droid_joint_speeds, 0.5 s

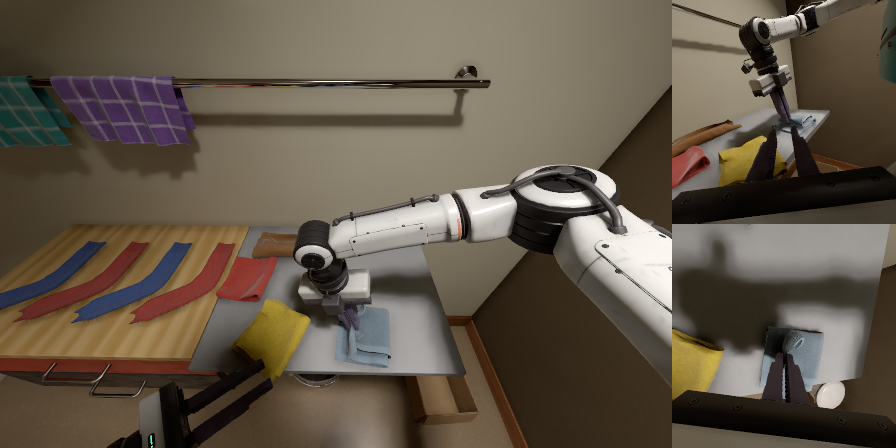R joints 89 5 -108 93 89 -87 95, 382 -37 800, -3 -27 -96, -13 -95 27, 5. L joints 47 78 -127 126 -119 -48 149, 268 133 837, 58 -81 -11, -81 -58 0, 26. Torso joints 330. Base. Head 0 42. Camera 154 0 1306, 74 0 -67, 0 -100 0

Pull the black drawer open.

[0.03, 0.19, 0.04, 0.19, -0.04, 0.23, -0.01, 0.73, -0.01, 0.05, 0.04, 0.05, -0.02, 0.04, 0.02, 0.80, -0.014, 0.000, 0.000, 0.000, 0.00, 0.00]
